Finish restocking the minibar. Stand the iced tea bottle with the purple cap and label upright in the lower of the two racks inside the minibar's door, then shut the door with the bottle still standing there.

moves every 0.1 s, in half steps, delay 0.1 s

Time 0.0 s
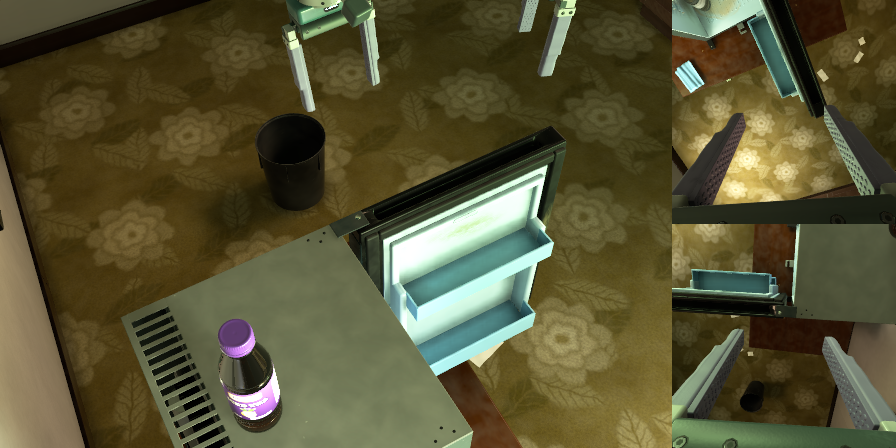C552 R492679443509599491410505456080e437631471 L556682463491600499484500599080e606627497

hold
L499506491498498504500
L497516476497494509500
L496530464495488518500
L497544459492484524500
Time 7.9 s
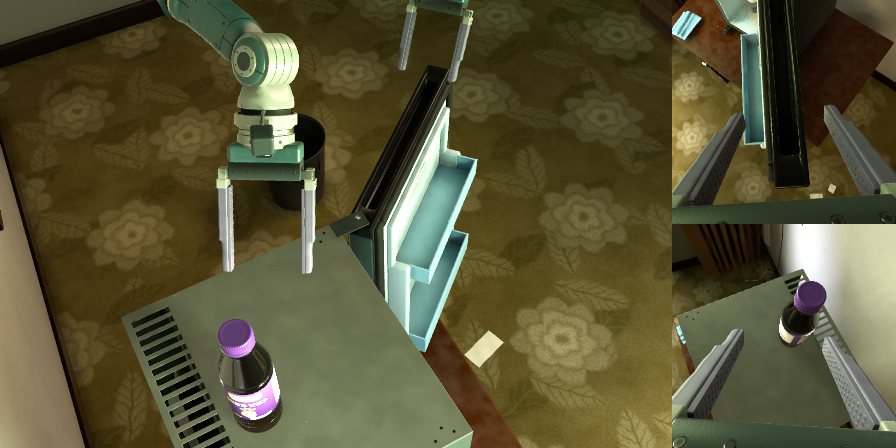C552 R468694382494576435400497507080e442642468 L526740518478582447408500538080e548657593

R464510447481514500500
R482504471490508499500
hold
R499500498
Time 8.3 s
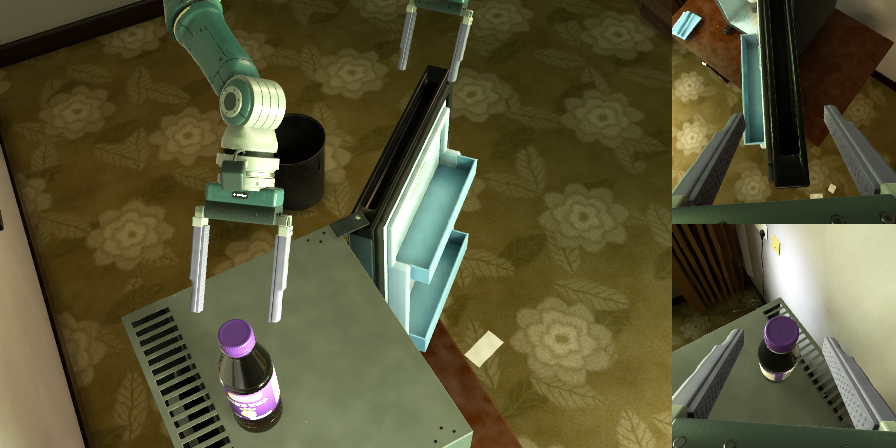C552 R461696371487568427402500517080e447647465 L526740518478582447408500538080e548657593

hold
hold
L502500496499502498500
L509498485494504494500
L516494469485508488500
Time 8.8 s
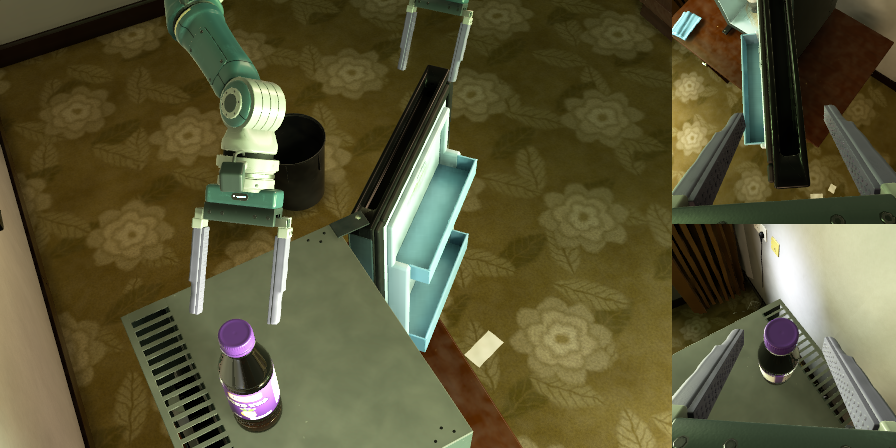C552 R461696371487567427402500518080e447648465 L526740517478582447408500539080e548657593

L522490453476512482500
L528484437469518477500
L533476422460522471500e535542487
L535466411454526465500
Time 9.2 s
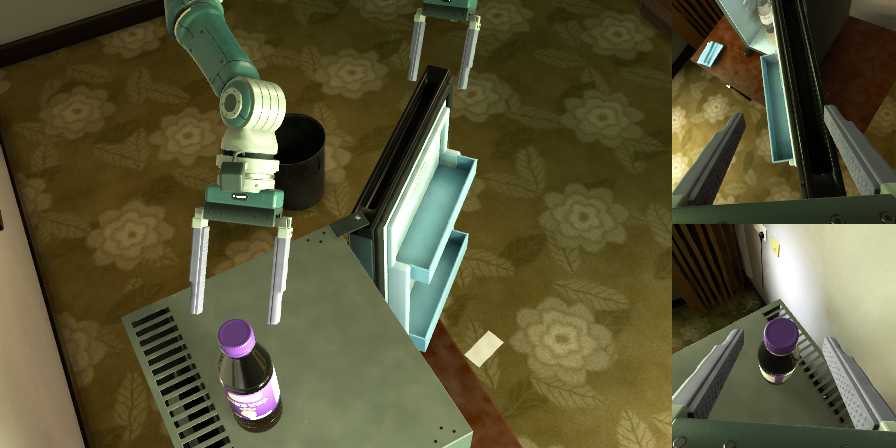C552 R461696371487567427402500518080e447648465 L530738508482575436413518545080e550662591

L533452403446530461500
L529438401440534455500
L520428402437538450500
L512418407432542446500
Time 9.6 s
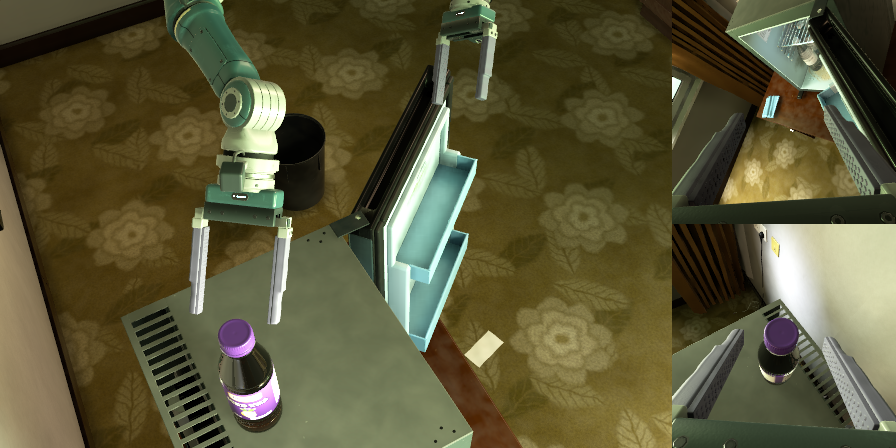C552 R461696371487567427402500518080e447648465 L537728488484550415435559547080e559672586

L501412416429546441500
L489410431427550438500e568540442
L479416449427552435500
L473432470429554434500
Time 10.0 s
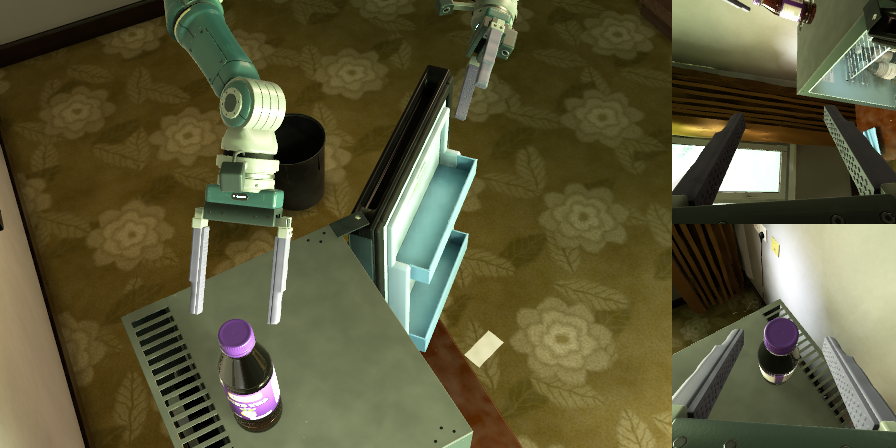C552 R461696371487567427402500518080e447648465 L538710470467513406482596519080e572681575

L473448484430556431500e574518431
L478470500435558428500e572508430
L489494509439556427500e572498430
L505516516445556426500e573490432
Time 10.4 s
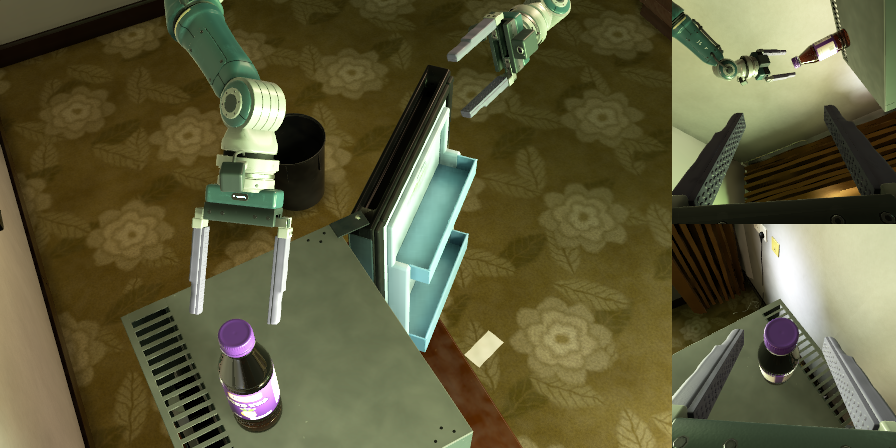C552 R461697371487567427402500518080e447648465 L533699465437495423524593473080e587685561

L524532515453554426500e569482434
L545542514459552429500e565474439
L566548510467548431500e561466444
L583548507474542434500e556462450
